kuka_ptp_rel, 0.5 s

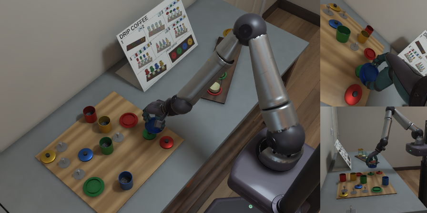R joints 22 50 41 117 -127 33 115, 527 96 953, 0 0 -100, 100 5 0, 54, tips 15 11 125, 24 79 125, 6 80 125, -10 43 56, -22 42 51. Torso joints 804. Base. Camera -35 720 2180, 39 -46 -80, -76 -65 0

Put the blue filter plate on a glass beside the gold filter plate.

PTP_REL {A1 10.23, A2 -4.99, A3 -4.26, A4 0.04, A5 3.66, A6 -3.84, A7 1.59}
GRIP(38.7)
